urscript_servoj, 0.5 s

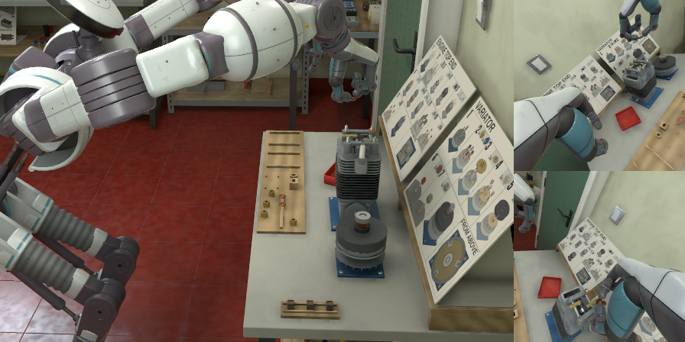R joints -14 135 65 92 112 -56 9, 824 -174 324, 2 2 -100, 83 56 3, 3, tips 24 40 133, 27 73 135, 9 55 83. L joints 147 54 -85 113 85 -76 42, 720 157 285, 0 0 -100, -94 34 0, 11, tips 21 -36 153, 23 -80 155, 9 -54 93. Torso joints 274. Base. Camera 686 -1513 896, -5 87 -49, 100 5 -1
servoj([-0.2386, 2.3529, 1.1372, 1.6004, 1.9530, -0.9812, 0.1577]) # right
rq_move(248) # right
set_thumb([0.024, 0.040, 0.133]) # right
set_index([0.027, 0.073, 0.135]) # right
set_middle([0.009, 0.055, 0.083]) # right
servoj([2.5685, 0.9405, -1.4914, 1.9725, 1.4906, -1.3342, 0.7372]) # left
rq_move(232) # left
set_thumb([0.021, -0.036, 0.153]) # left
set_index([0.023, -0.080, 0.155]) # left
set_middle([0.009, -0.054, 0.093]) # left
set_torso([0.274])
set_base([0.000, 0.000, 0.0000])

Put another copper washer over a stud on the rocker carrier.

servoj([-0.2746, 2.4148, 1.0648, 1.5550, 1.8217, -0.9070, 0.3596]) # right
rq_move(255) # right
set_thumb([0.024, 0.046, 0.131]) # right
set_index([0.028, 0.068, 0.133]) # right
set_middle([0.009, 0.056, 0.080]) # right
servoj([2.5696, 0.9396, -1.4906, 1.9714, 1.4920, -1.3348, 0.7371]) # left
set_torso([0.273])
set_base([0.000, 0.000, -0.0001])
